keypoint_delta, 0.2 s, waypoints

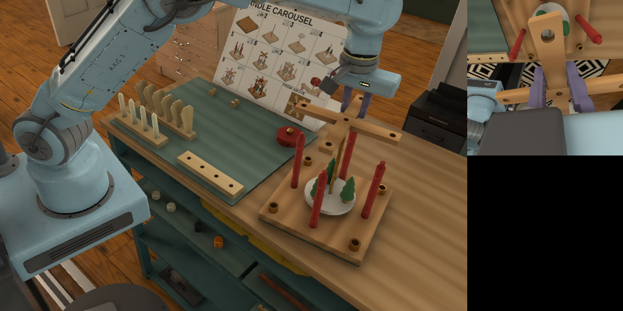R 231 437 659, 0 100 0, 84 0 -54, 25. Base. Camera 710, 1 65 76, 100 -1 0

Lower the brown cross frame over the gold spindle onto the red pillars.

R506504466521500486479500512 B500500500
